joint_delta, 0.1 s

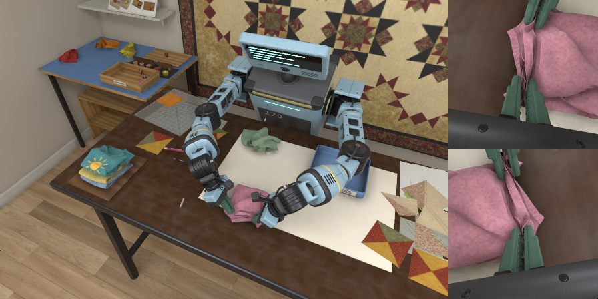R joints 120 3 -78 35 -74 80 -63, 681 1 23, -1 51 -86, 100 6 2, 5. L joints 122 19 -88 49 -63 79 -57, 672 98 23, -3 -52 -85, -100 -6 7, 8. Torso joints 347. Base. Camera 1247 284 900, -65 -35 -68, -46 89 -1

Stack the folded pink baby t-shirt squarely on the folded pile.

R503491499482501509501529 L497497497497498501498499 B500500500
